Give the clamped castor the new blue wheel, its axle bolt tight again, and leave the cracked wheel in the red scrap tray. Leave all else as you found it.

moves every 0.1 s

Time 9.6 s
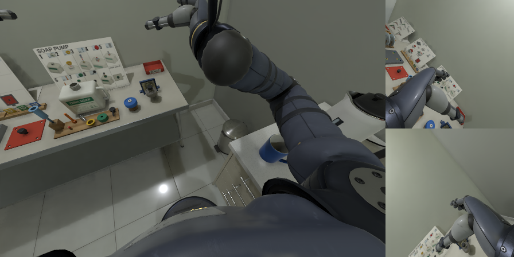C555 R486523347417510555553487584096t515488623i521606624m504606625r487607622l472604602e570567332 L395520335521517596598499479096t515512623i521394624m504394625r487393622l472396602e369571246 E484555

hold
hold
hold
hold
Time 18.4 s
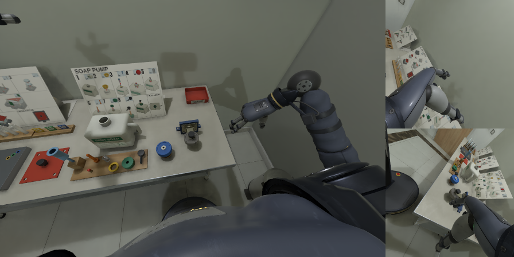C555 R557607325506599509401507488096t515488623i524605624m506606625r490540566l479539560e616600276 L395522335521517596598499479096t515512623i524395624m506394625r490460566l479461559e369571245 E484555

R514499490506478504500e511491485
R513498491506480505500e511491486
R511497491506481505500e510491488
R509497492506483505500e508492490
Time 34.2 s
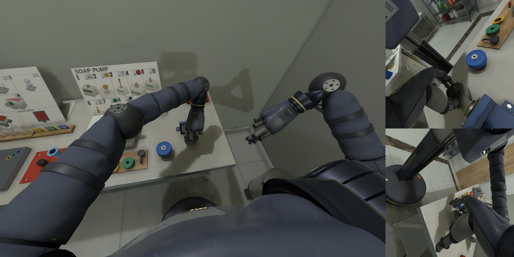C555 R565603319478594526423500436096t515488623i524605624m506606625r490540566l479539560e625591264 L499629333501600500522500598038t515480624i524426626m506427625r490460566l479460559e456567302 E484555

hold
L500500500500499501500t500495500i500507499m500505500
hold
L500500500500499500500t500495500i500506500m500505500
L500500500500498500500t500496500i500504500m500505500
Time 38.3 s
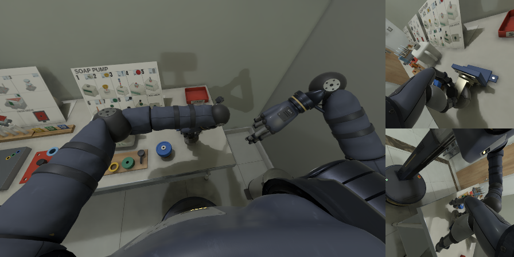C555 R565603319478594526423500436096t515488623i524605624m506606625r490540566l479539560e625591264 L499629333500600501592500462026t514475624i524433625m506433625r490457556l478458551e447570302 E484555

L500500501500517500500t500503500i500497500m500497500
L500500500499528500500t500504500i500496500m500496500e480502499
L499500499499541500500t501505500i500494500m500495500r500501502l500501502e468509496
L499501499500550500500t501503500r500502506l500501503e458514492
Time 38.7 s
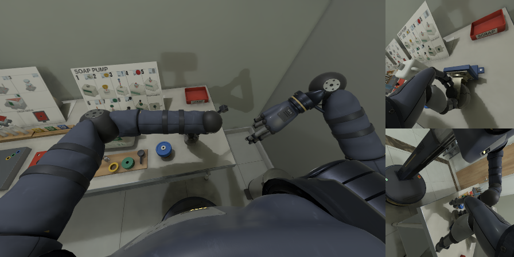C555 R565603319478594526423500436096t515488623i524605624m506606625r490540566l479539560e624591264 L499629333500600499570499429034t514478624i524429625m506429625r490457556l478459552e438571301 E484555

L499500499501553500500r500501505l501503504e453508490
L499500500500554499500r500501503l501501505
L500500500500554499500t501500500r500500502
L500500500500554499500r500500502l500500503
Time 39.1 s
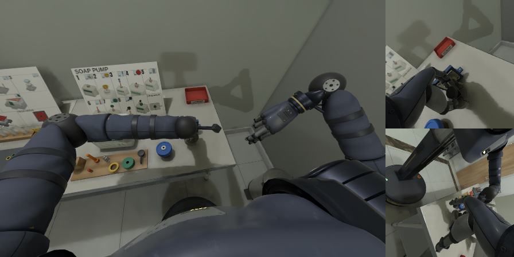C555 R565603319478594526423500436096t515488623i524605624m506606625r490540566l479539560e625591264 L500629333500600500487500401038t515480624i524427625m506427625r490459562l479461557e419571297 E484555

L500500499500554500500r500500502e462481489
L499500500500552499500r500500502l500500502
L499499500499544499500r500500502e483475496
L500499501499536499500
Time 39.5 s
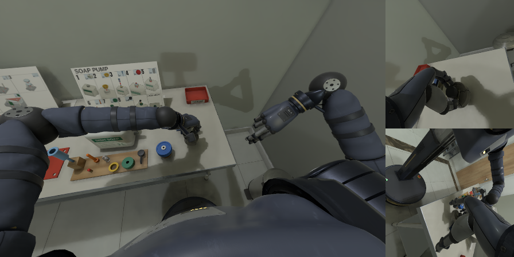C555 R565603319478594526423500436096t515488623i524605624m506606625r490540566l479539560e625591264 L499629332499600500425499434038t515480624i524427625m506427625r490459565l479461559e407561294 E484555

L500499501500532499500r500501502
L499500501500531499500
L499500502499530499500
L500499502500530499500e504519500
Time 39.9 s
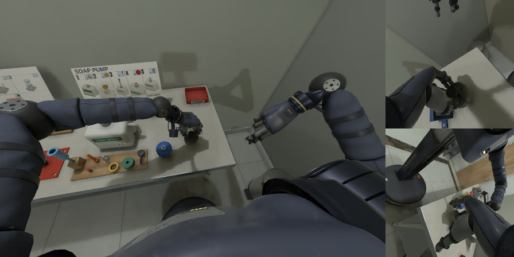C555 R565603319478594526423500436096t515488623i524605624m506606625r490540566l479539560e625591264 L499629333500600500403500474038t515480624i524427625m506427625r490460566l479461560e407557294 E484555

L501499500500531500500e507535498
L501500499500537500500e516543499
L500501500500544500500e528534504
L499501500500549500500
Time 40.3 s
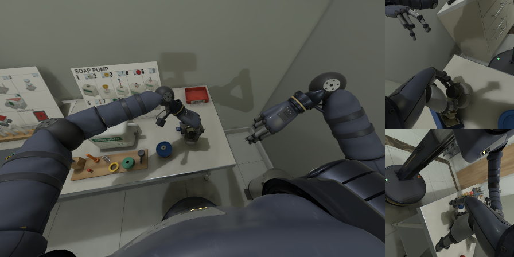C555 R565603319478594526423500436096t515488623i524605624m506606625r490540566l479539560e625591264 L499629333500600500405500532038t515480624i524427625m506427625r490460566l479461560e414572295 E484555

L500500500500553500500
L501500500500555500500
L501499500500555501500e558488513
L500499500501554501500
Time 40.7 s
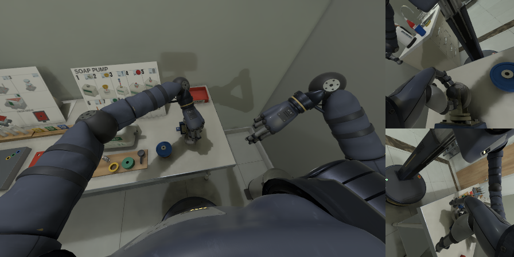C555 R565603319478594526423500436096t515488623i524605624m506606625r490540566l479539560e625591264 L499629332501600499458501591038t515480624i524427625m506427625r490460566l479461560e436572301 E484555

L500499501501554501500
L499499501501547501500e545488502
L499499501501535502500
L499500501501521502500
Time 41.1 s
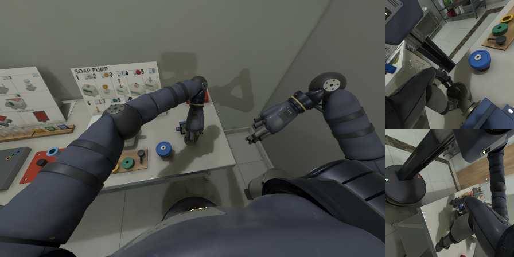C555 R565603319478594526423500436096t515488623i524605624m506606625r490540566l479539560e624591264 L499629333501600499518501598038t515480624i524427625m506427625r490460566l479461560e454567302 E484555

L499500501501509501500
hold
hold
Li500501500
L500500500500499500500t500496500i500505500m501505500
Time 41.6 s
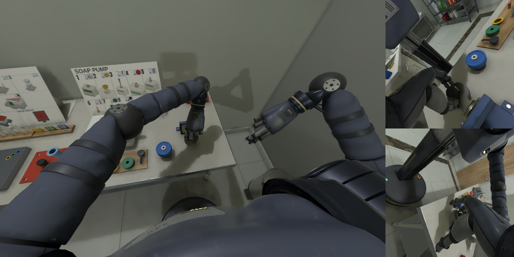C555 R565603319478594526423500436096t515488623i524605624m506606625r490540566l479539560e625591264 L499629333500600500522500598038t515480624i524427625m506427625r490460566l479461560e456567302 E484555

hold
L500500500500499500500t500496500i500505500
L500500499500498500500t500497500i500505500m500505500
L500500499500497500500t500497500i500505500m500505500
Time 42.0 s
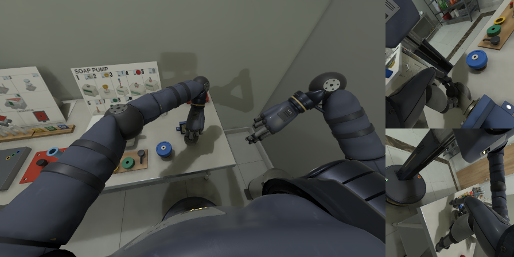C555 R565603319478594526423500436096t515488623i524605624m506606625r490540566l479539560e625591264 L499629333500600500520500598028t515475624i524432626m507432625r490460566l479461560e456567302 E484555

L500500500500494500500t500497500i499500500m500505500
L500500501500484500500i499502499m500501499
L500500501500472500500t501491498i499506498m499504498r500500498l500500498e477503500
L499500501501459500500t502485496i499510497m499507497r500500497
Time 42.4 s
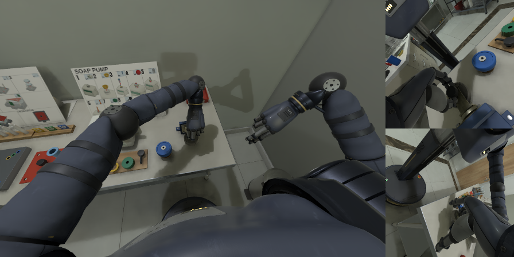C555 R565603319478594526423500436096t515488623i524605624m506606625r490540566l479539560e624591264 L499629333500600500496500600026t515474624i524433625m507434625r490460566l479461559e451568302 E484555

L499500500500450500500t502484495l501500497
L499500500500446499500t502485496i499511497m500508497r500500497e442509493
L499500500500445499500r500500497l501499498
L499500500500445500500l500500498
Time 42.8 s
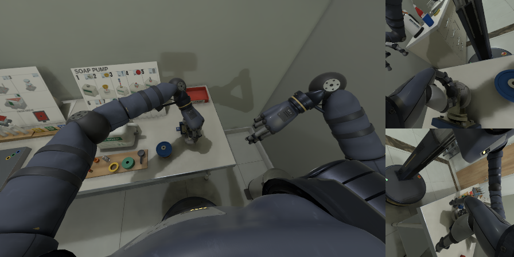C555 R565603319478594526423500436096t515488623i524605624m506606625r490540566l479539560e625591264 L500629333500600500427500568024t514473624i525434625m506435625r491460562l479460556e428572299 E484555

L499500500500446500500i498510498r500500497l500500498
L499500500500451499500e457496485
L499500500501455499500t503484496r499500497l500499498
L500500500501458500500
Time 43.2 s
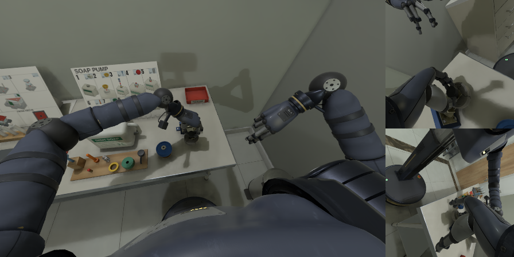C555 R565603319478594526423500436096t515488623i524605624m506606625r490540566l479539560e625591264 L499628333499600500400499501024t514473624i524434626m506435625r491460559l479460554e410571293 E484555

L500500499500462500500e484494493
L500500499500464500500t503484496r500499499l500499498
L500500499500463500500
L500500499500461500500
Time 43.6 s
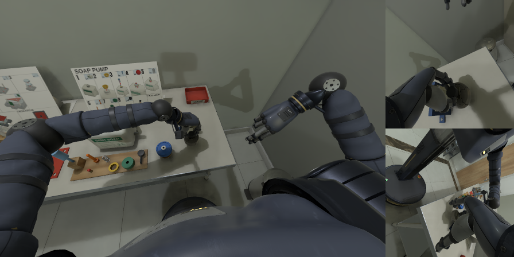C555 R565603319478594526423500436096t515488623i524605624m506606625r490540566l479539560e625591264 L499629333500600499415499447024t514474624i524435626m506435625r490459557l478459552e405569291 E484555

L500501499501459500500t504484496r500499499
L500500499501455500500
L500500500500450501500
L501500500500446501500i498510497r500498499
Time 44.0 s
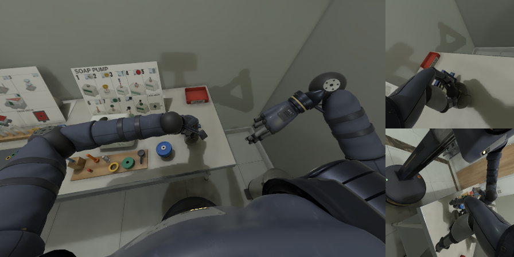C555 R565603319478594526423500436096t515488623i524605624m506606625r490540566l479539560e625591264 L499629333501600499466500406024t515474624i524435626m506435625r490459557l478459551e411578291 E484555

L501500500500445501500
L501500500500445501500e551519508
L501500500500445501500e552508510
L501500500500445502500e550490514
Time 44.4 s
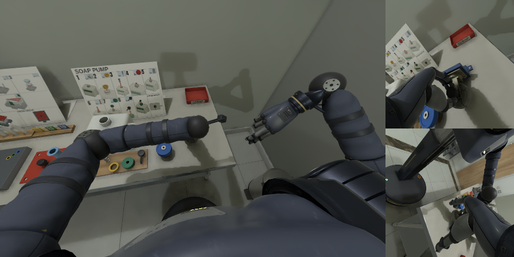C555 R565603319478594526423500436096t515488623i524605624m506606625r490540566l479539560e625591264 L499629333502600500545499411024t514474624i524435625m506435625r490457556l478459551e431585295 E484555

L502500500499446502500e547467519
L501500500499454501500e538458518
L501500500500466501500t505483495m500506498e527468511
L501499500500480501500e517483505
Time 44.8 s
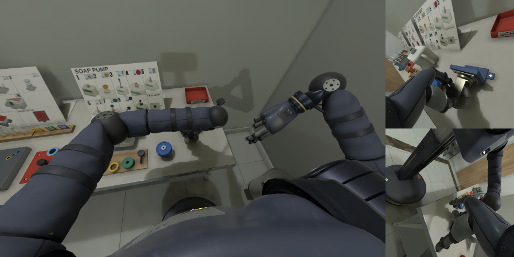C555 R565603319478594526423500436096t515488623i524605624m506606625r490540566l479539560e625591264 L499629333501600501589499454024t513474624i524435625m506435625r490457556l478459551e446572301 E484555

L500499501499492501500
L500500501
hold
Lt505485496i499509497
Lt502493499i499504499m500503499
L500500501500501500500t500501500i500499500m500499500
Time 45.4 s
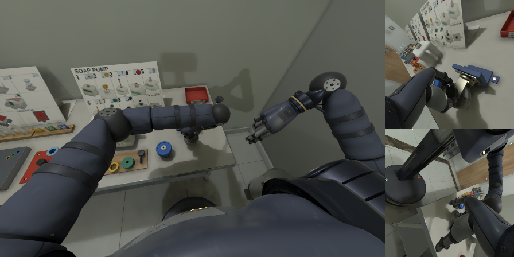C555 R565603319478594526423500436096t515488623i524605624m506606625r490540566l479539560e625591264 L499628333500600500594500465024t514474624i524435625m506435625r490457556l478459551e448570302 E484555

L501500501500503500500t500502500i500498500m500498500
L501500500499505500500t500503500i500497500m500497500
L500500500499514500500t500503500i500496500m500496500
L500500500500525500500t501504500i500494500m500494500r500501502l500501502e483499500
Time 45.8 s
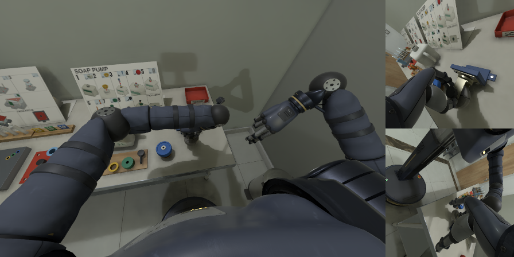C555 R565603319478594526423500436096t515488623i524605624m506606625r490540566l479539560e624591264 L499628333500600500589500455031t513477624i524431626m506431625r490457556l478459551e445569302 E484555

L499500499500537500500r500502506l500501503e472507497
L499500499499548500500r500501505l501503504e460516492
L499500500500553500500r500501503l501501505e454509491
L499500500501554500500r500502503e452499490
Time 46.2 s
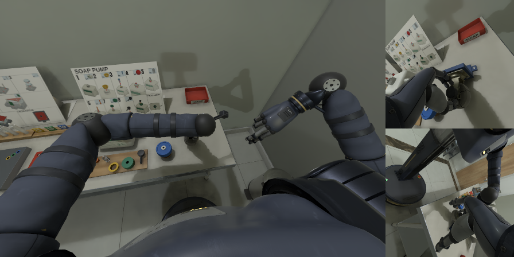C555 R565603319478594526423500436096t515488623i524605624m506606625r490540566l479539560e625591264 L499629333500600500543500410038t514480624i524427626m506426625r490459561l479461556e430573299 E484555

L500500500500554500500r500502504l500500503
L500500500500554499500
L500500500500554499500t501500500l500500502e460480489
L499500499499553499500r500499501
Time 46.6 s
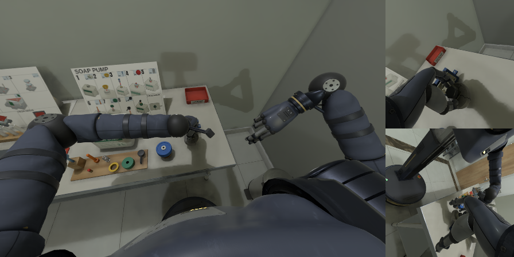C555 R565603319478594526423500436096t515488623i524605624m506606625r490540566l479539560e625591264 L499629333499600500463500407039t515480624i524427626m506426625r490461565l479461559e412567295 E484555

L499499500499547499500r500499501e480474495
L500499501500538499500
L500499501500533499500
L499500501499531499500
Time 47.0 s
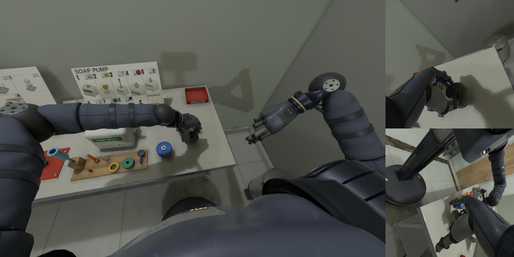C555 R565603319478594526423500436096t515488623i524605624m506606625r490540566l479539560e624591264 L499629332499600500416499446039t515480624i524427626m506426625r490460566l479461560e407558294 E484555

L499500502499530499500
L500499501500530500500e503515500
L501499500500531500500e506531499
L501500500500535499500e512542498
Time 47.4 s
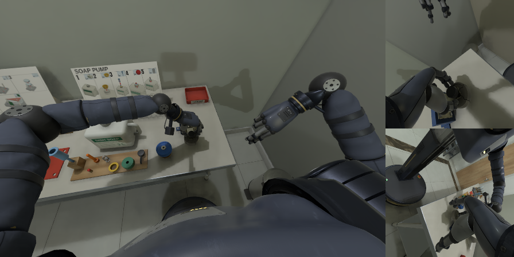C555 R565603319478594526423500436096t515488623i524605624m506606625r490540566l479539560e625591264 L499628333499600500401499488039t515480624i524427626m506426625r490460566l479461560e408562294 E484555

L500500500500542499500e524539502
L499501500500547500500
L500500500500552501500
L501500500500554501500
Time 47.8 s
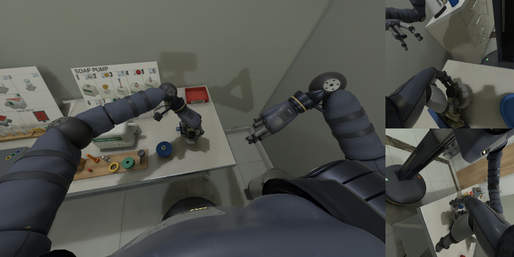C555 R565603319478594526423500436096t515488623i524605624m506606625r490540566l479539560e625591264 L499629333500600500415500553039t515480624i524427626m506426625r490460566l479461560e422573297 E484555

L501500500500555500500
L500500501501555500500e558486511
L500499501501555501500
L499499501501550502500
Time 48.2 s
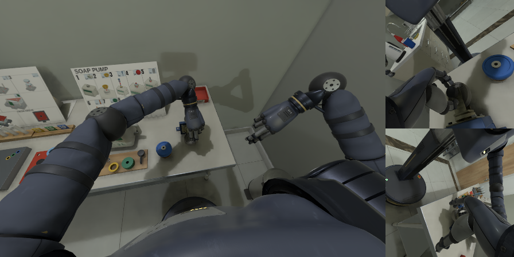C555 R565603319478594526423500436096t515488623i524605624m506606625r490540566l479539560e625591264 L499629333502600499471501596039t515480624i524427626m506426625r490460566l479461560e446569302 E484555

L500499500501538502500
L499499501501525502500
L498500501501512501500
hold
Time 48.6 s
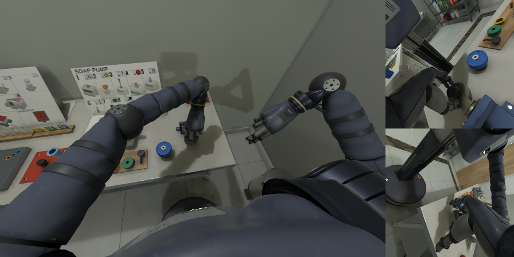C555 R565603319478594526423500436096t515488623i524605624m506606625r490540566l479539560e624591264 L499628333501600499521501598039t515480624i524427626m506426625r490460566l479461560e456567302 E484555

hold
hold
Lt500496500i500506500m500505500
hold
